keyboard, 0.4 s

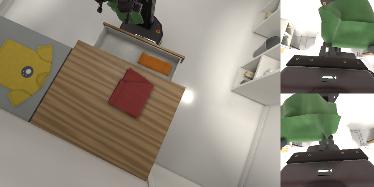R -166 914 826, 30 72 63, -91 1 42, 8. L -14 914 758, 29 72 63, -91 0 42, 8. Base. Camera 2011, 0 98 19, 100 0 0

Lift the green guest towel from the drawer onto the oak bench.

R> d13 w27 i12 l5 x3 L> d13 f1 w27 i12 l5 x3
